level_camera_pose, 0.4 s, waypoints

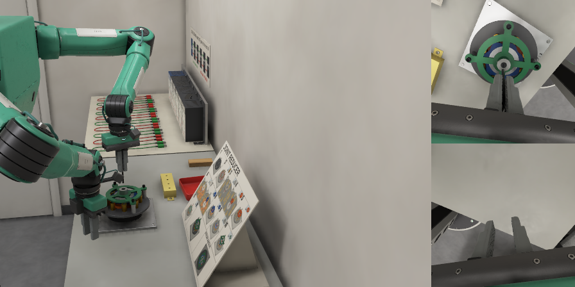R -334 722 1157, -1 100 0, 74 1 -67, 26. L -296 661 1454, 0 100 0, -86 0 -51, 5. Base. Camera 843, 0 37 93, 100 -1 0
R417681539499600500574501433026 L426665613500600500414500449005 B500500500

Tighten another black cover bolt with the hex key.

L431665616500600500487500401000
